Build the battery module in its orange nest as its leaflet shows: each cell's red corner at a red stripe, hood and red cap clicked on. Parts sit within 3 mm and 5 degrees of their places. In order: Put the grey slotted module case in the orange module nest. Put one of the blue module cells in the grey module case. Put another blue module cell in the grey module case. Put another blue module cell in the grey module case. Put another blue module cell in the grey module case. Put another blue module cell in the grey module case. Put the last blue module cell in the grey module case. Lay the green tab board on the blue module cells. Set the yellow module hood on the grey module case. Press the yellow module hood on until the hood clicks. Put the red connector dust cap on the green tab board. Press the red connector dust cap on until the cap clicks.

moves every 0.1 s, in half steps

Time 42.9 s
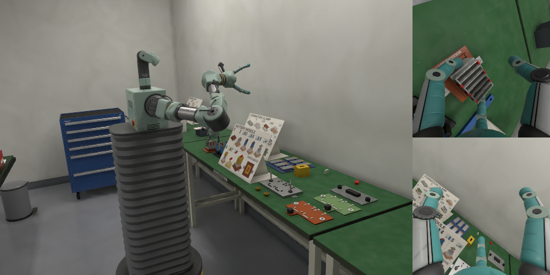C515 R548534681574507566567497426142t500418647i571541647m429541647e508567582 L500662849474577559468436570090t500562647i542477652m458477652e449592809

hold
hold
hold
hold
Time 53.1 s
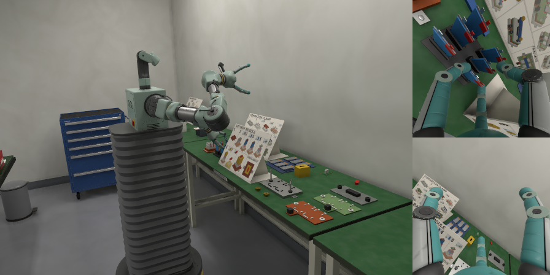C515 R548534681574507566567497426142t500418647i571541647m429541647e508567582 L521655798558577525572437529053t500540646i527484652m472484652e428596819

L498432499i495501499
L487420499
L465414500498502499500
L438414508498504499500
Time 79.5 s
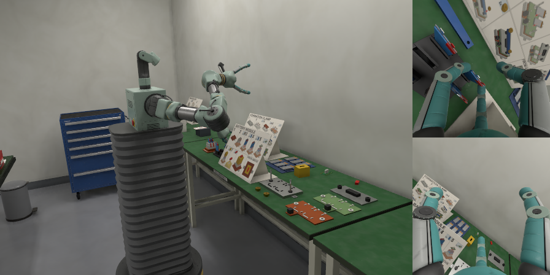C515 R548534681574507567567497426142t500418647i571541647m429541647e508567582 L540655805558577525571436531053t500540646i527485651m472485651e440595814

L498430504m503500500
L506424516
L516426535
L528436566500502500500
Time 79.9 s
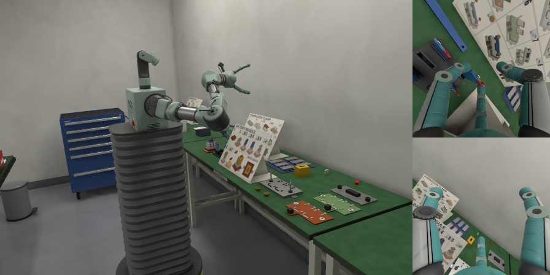C515 R548534681574507567567497426142t500418647i571541647m429541647e508567582 L541644808558577525571436531053t500540646i527485651m472484652e440589816

L535448593
L525456610
L508460619501502498500
L476466618
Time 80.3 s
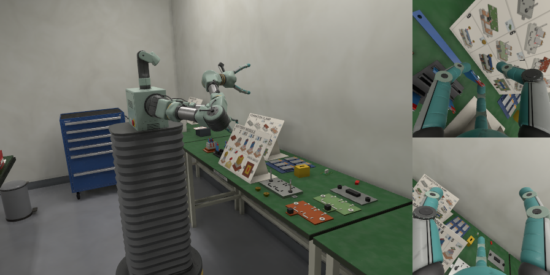C515 R548534681574507566567497426142t500418647i571541647m429541647e508567582 L546636824558577525571437530053t500540646i527485651m472484652e441583818

L448472613
L419480598
L399484583
L386488565
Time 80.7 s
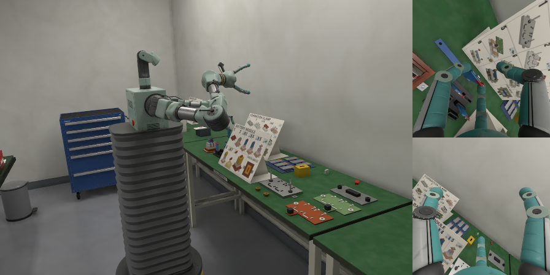C515 R548534681574507567567497426142t500418647i571541647m429541647e508567582 L535633841559577525571436530053t500540646i527485651m472484652e430580824

L379488551500498500500
L386488534
L397488524
L418490515499498502500
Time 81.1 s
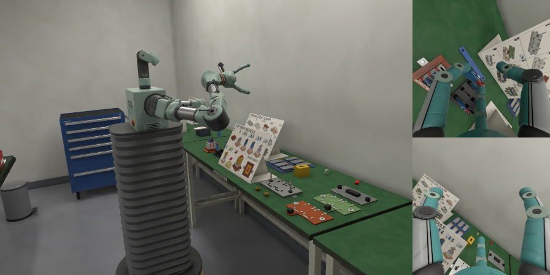C515 R547534681574507567567497426142t500418647i571541647m429541647e508567582 L517631848559577525570436530053t500540646i527485651m472484652e412578830

L439492511
L465494505
L482496501
hold
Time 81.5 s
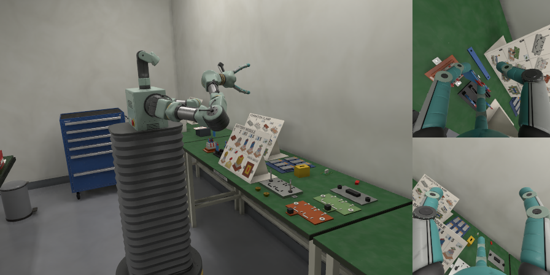C515 R547534681574507566567497426142t500418647i571541647m429541647e508567582 L509631850558577526571436531053t500540646i527485651m472484652e405576831

hold
hold
hold
hold
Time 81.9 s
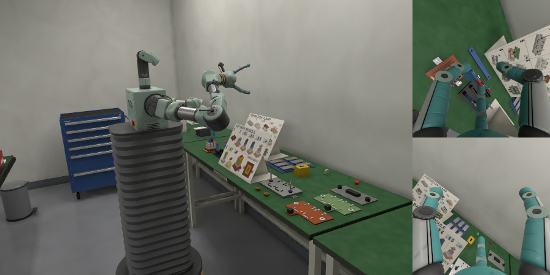C515 R548534681574507567567497426142t500418647i571541647m429541647e508567582 L509631850558577526571436531053t500540646i527485651m472484652e404576831

hold
L499496497
hold
hold
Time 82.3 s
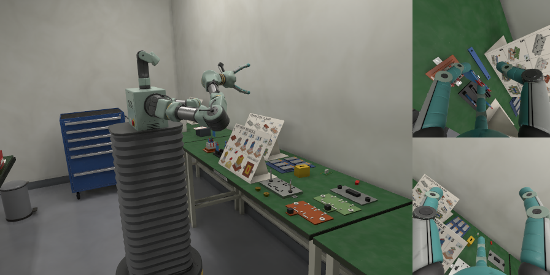C515 R548534681574507566567497426142t500418647i571541647m429541647e508567582 L509631850558577526571436531053t500540646i527485651m472484652e404576831

L500504500502500501500
L501514503504500502500
L502524496511498505500
L505528489517498507500
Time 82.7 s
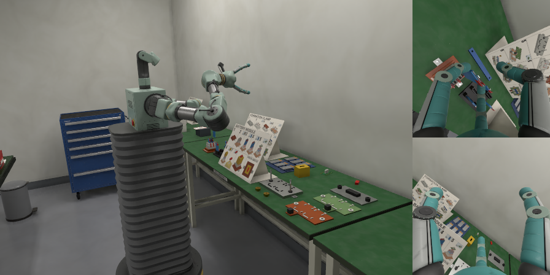C515 R548534681574507566567497426142t500418647i571541647m429541647e508567582 L509633850557577527571437530053t500540646i527485651m472484652e405577831

L506530481520500509500
L507528479522500509500
L505524483518500508500
L504516486516500504500
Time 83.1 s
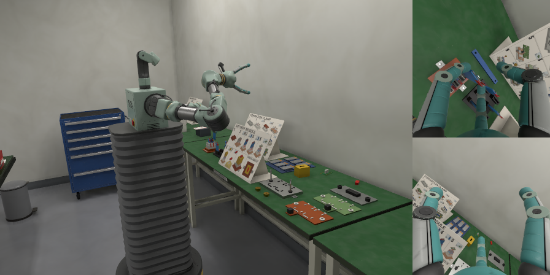C515 R548534681574507566567497426142t500418647i571541647m429541647e508567582 L510637848554577535574437523053t500540646i527485651m472484652e409580830

L501508492
hold
L497498497502500501500
hold
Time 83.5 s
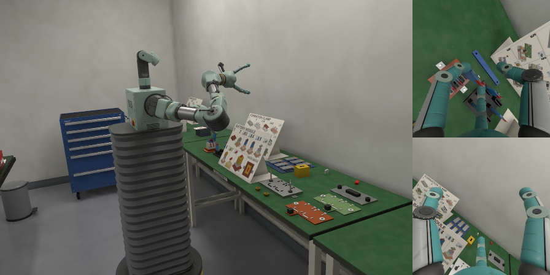C515 R548534681574507567567497426142t500418647i571541647m429541647e508567582 L511639847553575539575437520053t500540646i527485651m472484652e410581829

hold
hold
L498502499
L496506500
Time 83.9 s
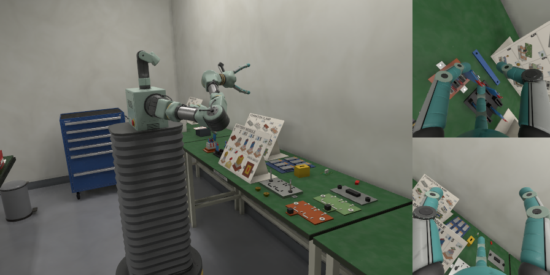C515 R548534681574507566567497426142t500418647i571541647m429541647e508567582 L511639847553576539575437520053t500540646i527485651m472484652e410581829

L496512498
L497512497
L501508492
L504504486
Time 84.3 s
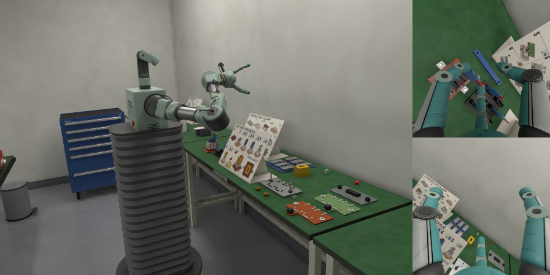C515 R548534681574507566567497426142t500418647i571541647m429541647e508567582 L511642847552576539575437520053t500540646i527485651m472484652e410582829

L502500490494500498500
L498500499489500495500
L492500514480500491500
L487504521474500489500
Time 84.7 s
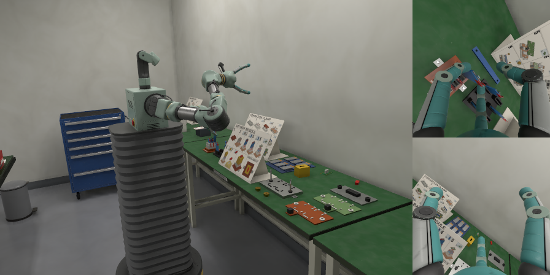C515 R548534681574507567567497426142t500418647i571541647m429541647e508567582 L511642846554576535574437523053t500540646i528485651m473484652e410582829

L485506524476500490500
L488506523482500490500
L491502516490500493500
L494500508
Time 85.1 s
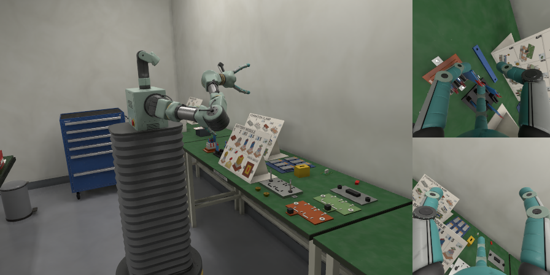C515 R547534681574507567567497426142t500418647i571541647m429541647e508567582 L509644850558577526571436531053t500540646i527485651m472484652e406582830

hold
hold
hold
L496510498
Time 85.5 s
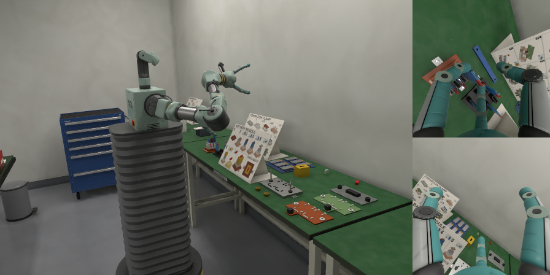C515 R548534681574507566567497426142t500418647i571541647m429541647e508567582 L509644850558577526570436531053t500540646i527485651m472484652e406582830

L496526498
L494542498501500498500
L494550498502500496500
L495548496
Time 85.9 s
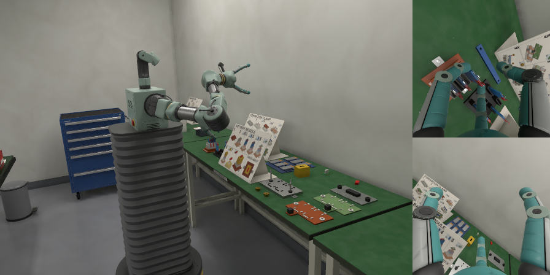C515 R548534681574507566567497426142t500418647i571541647m429541647e508567582 L509650850559577526570436531053t500540646i527484651m472484652e406584829

L497538497502500496500
L497524497
hold
hold
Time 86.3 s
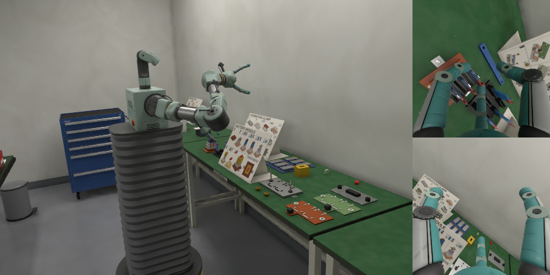C515 R548534681574507567567497426142t500418647i571541647m429541647e508567582 L508655850560575526569434531053t500540646i527485651m472484652e406587828

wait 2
Li504498500m496497500
hold
Li504498500m496497500
Li502498499m497499499
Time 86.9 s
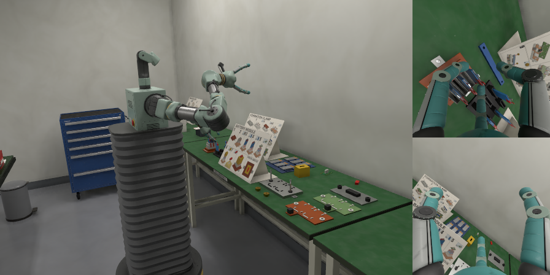C515 R548534681574507566567497426142t500418647i571541647m429541647e508567582 L508656850560575527569434531059t500540646i531483651m469481652e406587828

Li502498499m497499499
Li502498499
Li503499499m498499499
Li503499499m498499499
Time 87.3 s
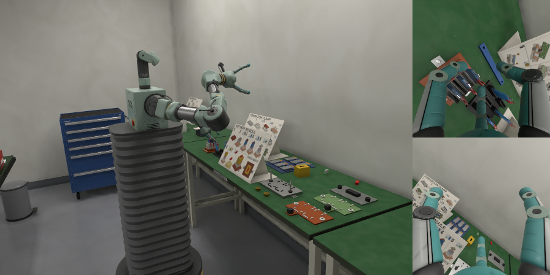C515 R548534681574507566567497426142t500418647i571541647m429541647e508567582 L508656850560575527569434531062t500540646i533481650m466481650e406587828

Lm498499499
Li502498499m498499499
Li502498499m498499499
Li502498499m498499499
hold
Li500500499m499499499
L498486499i498502498m502501498
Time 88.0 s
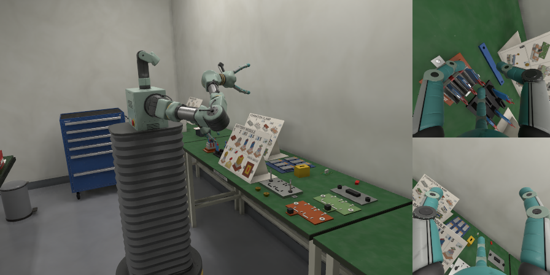C515 R548534681574507566567497426142t500418647i571541647m429541647e508567582 L508656850560575527569434531067t500540646i536479648m463479649e406587828

L498468499
L504446495498496499500
L514428488496492500500
L531420478490482502500
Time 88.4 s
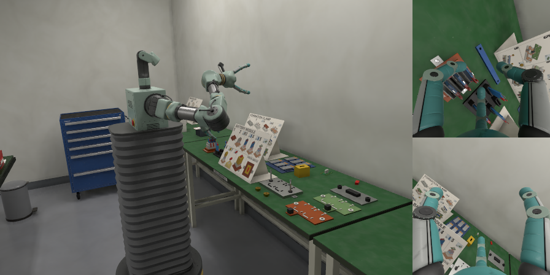C515 R548534681574507566567497426142t500418647i571541647m429541647e508567582 L509651850560575527568434532064t500540646i534480647m465480647e406585829

L546424468487470505500
L557436457482462506500
L562446452482456506500
L555458452483454504500
